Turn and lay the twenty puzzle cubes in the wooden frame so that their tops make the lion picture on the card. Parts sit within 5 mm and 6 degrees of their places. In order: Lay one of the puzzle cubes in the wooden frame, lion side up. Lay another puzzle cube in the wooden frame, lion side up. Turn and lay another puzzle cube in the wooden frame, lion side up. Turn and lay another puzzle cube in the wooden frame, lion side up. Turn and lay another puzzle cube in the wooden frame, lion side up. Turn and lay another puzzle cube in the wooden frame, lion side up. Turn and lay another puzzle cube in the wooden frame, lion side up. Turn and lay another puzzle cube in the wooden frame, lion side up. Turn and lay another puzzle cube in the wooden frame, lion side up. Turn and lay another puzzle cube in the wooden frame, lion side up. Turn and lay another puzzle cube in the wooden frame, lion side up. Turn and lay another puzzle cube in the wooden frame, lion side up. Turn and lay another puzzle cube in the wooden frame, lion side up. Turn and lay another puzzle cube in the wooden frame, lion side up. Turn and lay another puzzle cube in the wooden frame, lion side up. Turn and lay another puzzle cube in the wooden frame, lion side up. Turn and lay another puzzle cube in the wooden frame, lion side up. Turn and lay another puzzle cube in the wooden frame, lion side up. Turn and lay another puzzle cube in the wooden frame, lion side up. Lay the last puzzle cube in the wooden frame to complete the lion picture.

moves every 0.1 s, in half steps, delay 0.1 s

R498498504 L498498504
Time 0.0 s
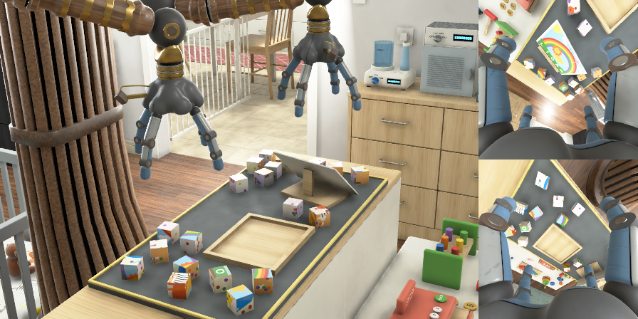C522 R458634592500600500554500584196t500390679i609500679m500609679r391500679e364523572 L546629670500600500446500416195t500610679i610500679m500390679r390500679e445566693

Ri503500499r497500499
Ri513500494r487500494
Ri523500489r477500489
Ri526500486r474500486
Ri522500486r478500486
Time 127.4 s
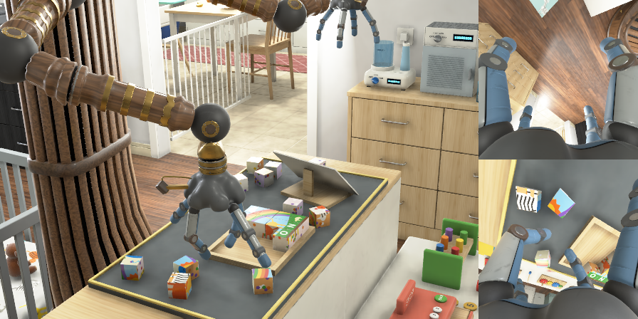C522 R476678563500600500583500556047t500467679i646500658m500533679r354500658e378571573 L597629862500600500460500408195t500610679i610500679m500390679r390500679e536592785

R438498457500584500500e454510505
R440504458500584500500e455516508
R441508460500578500500e461518509
R454510471500558500500e473514507
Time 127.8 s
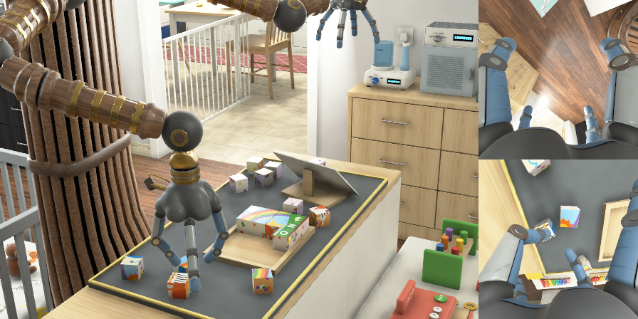C522 R463679554500600500600500495047t500467679i646500658m500533679r354500658e366573575 L597629862500600500460500408195t500610679i610500679m500390679r390500679e537592785

R470508480500538500500
R486504492499518502500
hold
R500498504500500500500
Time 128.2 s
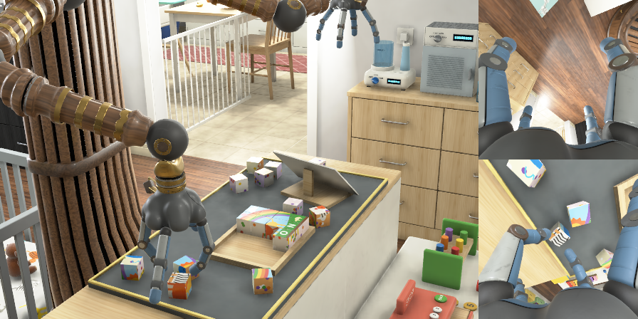C522 R459681551500600500597500478047t500467679i646500658m500533679r354500658e363575576 L597629862500600500460500408195t500610679i610500679m500390679r390500679e536592785

hold
hold
hold
hold
hold
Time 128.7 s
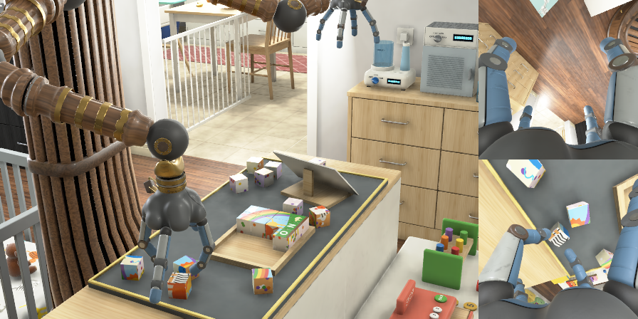C522 R459681551500600500597500477047t500467679i646500658m500533679r354500658e363575576 L597629862500600500460500408195t500610679i610500679m500390679r390500679e536592785

R500512500
R500528500500498500500
R499530502
R498522499t500504500m500497500
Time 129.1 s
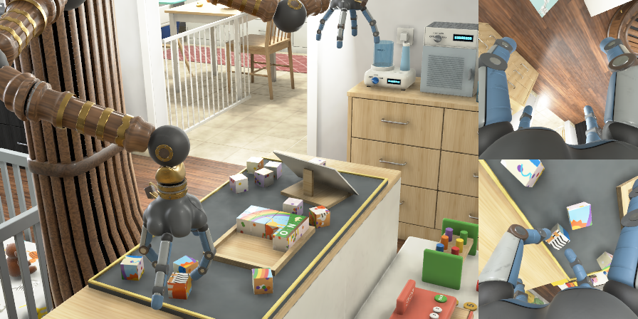C522 R459686551500600500598500478047t500467679i646500658m500533679r354500658e364578577 L598629862500600500460500408195t500610679i610500679m500390679r390500679e536592785

R497512501498500499500t500509500m500492500
R498504504t500504499m500497499
Rt500504498i496500503m500494498r502500502
R499498502t500503498i494500505m500495498r505500504
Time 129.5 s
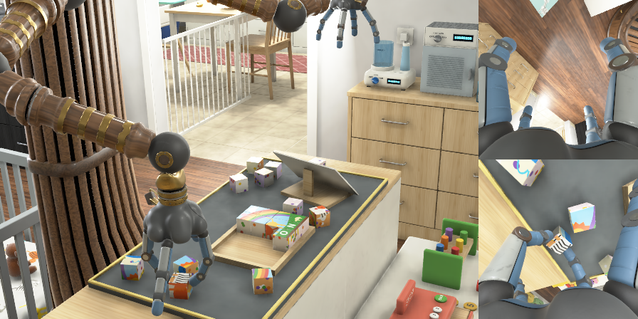C522 R459688551500600500598500478038t500472679i645500658m500529679r354500658e364579577 L597629862500600500460500408195t500610679i610500679m500390679r390500679e536592785

Rt500504499i492500506r506500505
Ri493500506r505500504
Ri493500505r506500505
R499490502i494500504m500495498r506500505
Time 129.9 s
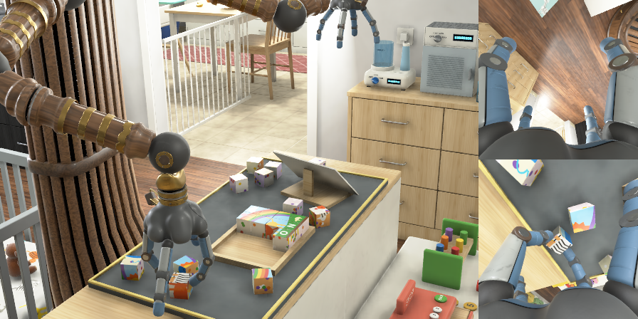C522 R459688551500600500598500478037t500473679i637500665m500529679r361500663e364579577 L598629862500600500460500408195t500610679i610500679m500390679r390500679e536592785

R499484502r505500503
R507488503i498500502r501500500
R519498506
R523502508r502500502
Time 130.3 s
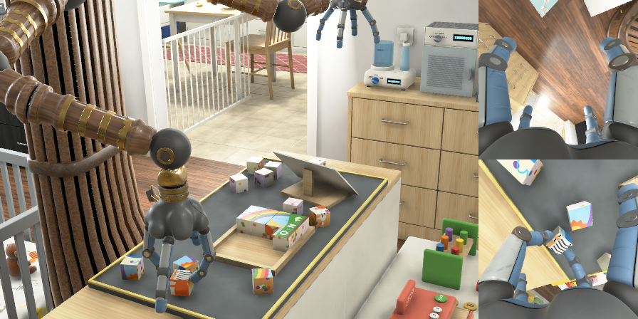C522 R461686551500600500598500478037t500473679i633500668m500529679r365500666e366579577 L597629862500600500460500408195t500610679i610500679m500390679r390500679e536592785

R521502507
R511504505i501500499e523502497
R503504503t500502499m500496499r501500500e514498498
R499502502t500501500i501500500m500499500r499500499
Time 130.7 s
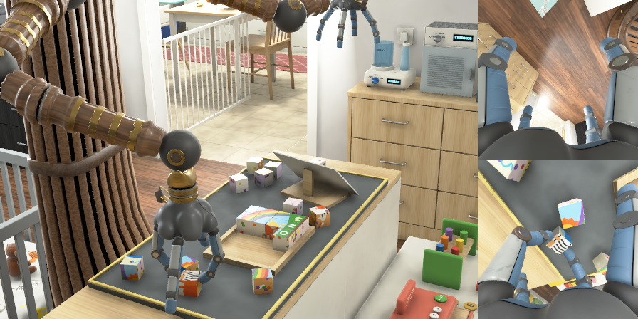C522 R464687552500600500598500478037t500473679i633500668m500529679r368500669e369579576 L598629862500600500460500408195t500610679i610500679m500390679r390500679e536592785

Rt500499500m500501500r497500498
Rt500499500i499500501m500501500
Rt500498500m500502500
Rt500497500m500503500
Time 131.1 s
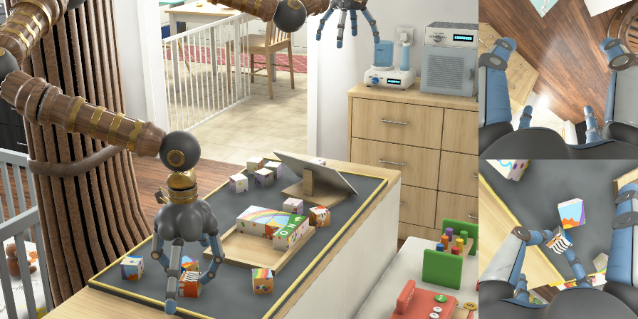C522 R464688552500600500598500478040t500471679i633500668m500530679r365500666e369579576 L597629862500600500460500408195t500610679i610500679m500390679r390500679e536592785

Rt500496500m500504500
Ri505500496m500502500r496500497
Ri509500493r494500495
Ri510500492r494500495
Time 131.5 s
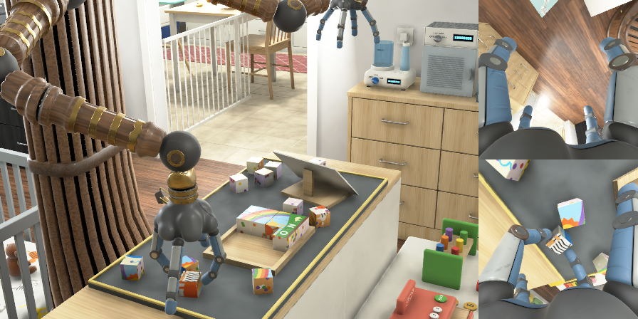C522 R464688552500600500598500478046t500467679i636500666m500533679r362500664e369579576 L598629862500600500460500408195t500610679i610500679m500390679r390500679e536592785

Ri508500493r495500496
Ri506500495r495500496
Rr495500496
Rr495500496
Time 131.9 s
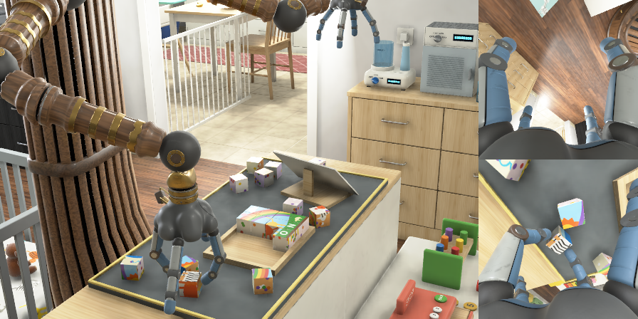C522 R464688552500600500598500478047t500467679i646500658m500533679r357500661e369579576 L598629862500600500460500408195t500610679i610500679m500390679r390500679e536592785

hold
R497494501
R497474501
R499456502500496500500
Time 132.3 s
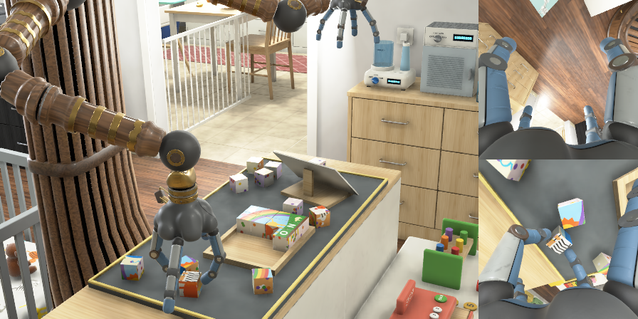C522 R464685552500600500598500478047t500467679i646500658m500533679r354500658e368578576 L598629862500600500460500408195t500610679i610500679m500390679r390500679e536592785

R499464502500486500500
R499482502500470500500
R502494501500446500500e516484494
R503498499500426500500
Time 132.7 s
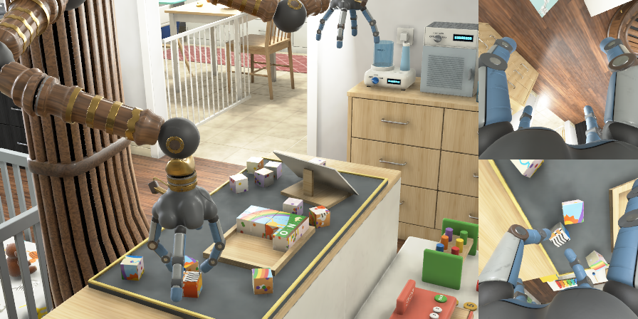C522 R464681552500600500600500503047t500467679i646500658m500533679r354500658e368574575 L597629862500600500460500408195t500610679i610500679m500390679r390500679e536592785

R503498499500416500500
R502498501500414500500e520490496
R504496502500412500500
R504496502500412500500e522486495
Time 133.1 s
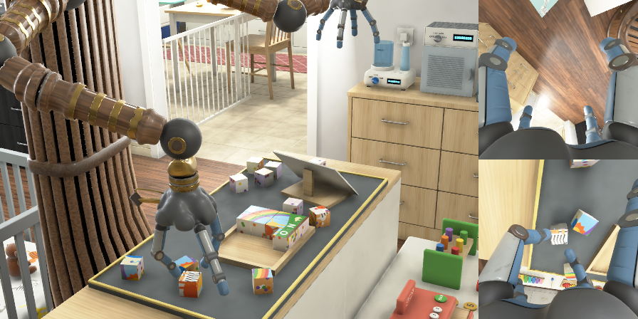C522 R465681552500600500577500563047t500467679i646500658m500533679r354500658e370571574 L598629862500600500460500408195t500610679i610500679m500390679r390500679e536592785

R502498501500416500500
R502498501500420500500
R501498503500438500500e514494498
R500498500500460500500
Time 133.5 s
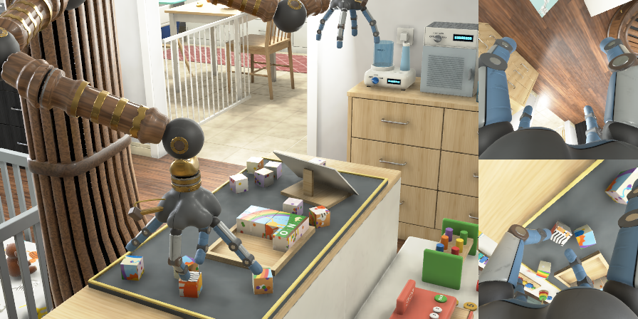C522 R466681552500600500529500596047t500467679i646500658m500533679r354500658e372569573 L598629862500600500460500408195t500610679i610500679m500390679r390500679e536592785

R500498500498482499500
R499498502
R498498504500500500500
hold
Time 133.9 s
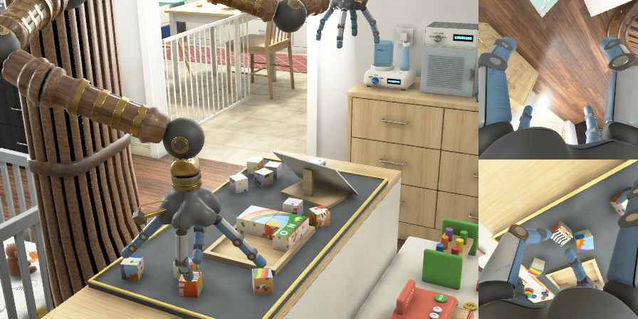C522 R466681552500600500521500598047t500467679i646500658m500533679r354500658e372568573 L597629862500600500460500408195t500610679i610500679m500390679r390500679e536592785

R499498502
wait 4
R501514503
R503530503
R501532503
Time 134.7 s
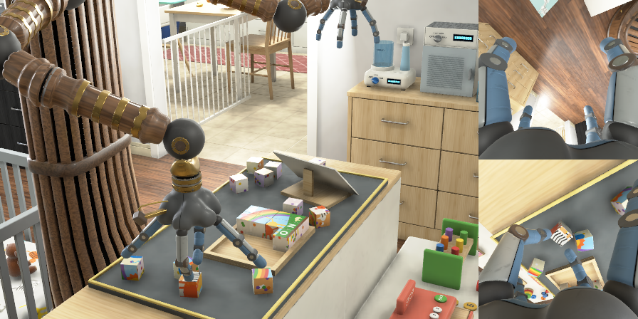C522 R466682551500600500521500598047t500467679i646500658m500533679r354500658e373569573 L597629862500600500460500408195t500610679i610500679m500390679r390500679e536592785

R499524502t500504500m500496500
R499514502t500506500m500491500
Rt500506499m500494499
R497498501t500506499m500493499
